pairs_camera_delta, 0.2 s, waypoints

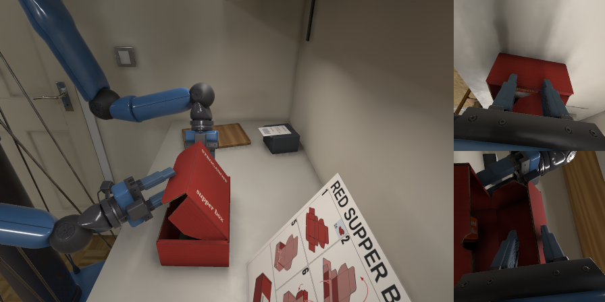R -129 72 587, 82 -43 39, -20 -85 -49, 40. L -73 62 739, 0 100 9, 100 0 -3, 43. Base. Camera 518, -1 -86 -51

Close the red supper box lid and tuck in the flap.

R: position x=-6 y=+9 z=+5 rotation rx=+0.6 ry=-11.5 rz=+19.4 grip=-1 | L: position x=-1 y=+8 z=+5 rotation rx=+0.7 ry=-0.5 rz=-0.1 grip=+1 | base forward=+0 left=+0 turn_left=+0.0
